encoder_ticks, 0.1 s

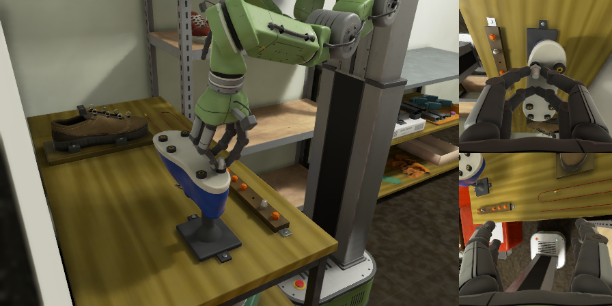R joints 15 -37 34 136 144 150 -148, 344 -163 268, 37 32 -87, 0 -94 -34, 126, tips 18 -74 147, 18 74 147, -18 74 147, -18 -74 147. L joints 17 19 41 46 139 136 -62, 586 310 194, 2 -17 -98, 100 6 1, 11, tips 18 13 147, 18 -14 147, -18 -6 143, -18 6 143. Torso joints 822. Base. Camera 872 879 538, -43 -77 -47, -88 47 2
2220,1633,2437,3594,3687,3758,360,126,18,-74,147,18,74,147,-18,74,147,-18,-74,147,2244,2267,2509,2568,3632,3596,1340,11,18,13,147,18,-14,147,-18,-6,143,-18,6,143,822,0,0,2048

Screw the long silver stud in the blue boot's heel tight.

2219,1632,2437,3594,3686,3758,361,126,18,-74,147,18,74,147,-18,74,147,-18,-74,147,2235,2289,2555,2460,3590,3613,1009,0,18,-2,140,18,7,138,-18,6,138,-18,-5,138,822,0,0,2048
